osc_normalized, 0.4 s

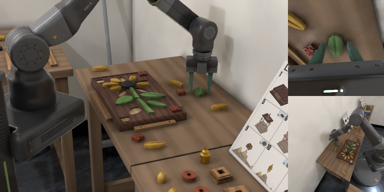R 510 -394 22, 0 1 -100, 43 -90 -1, 54. Camera -822 -928 679, 78 45 -44, 50 -86 0

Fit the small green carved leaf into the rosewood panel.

[-0.003, 0.002, -0.013, 0.000, 0.000, 0.000, 0.42]
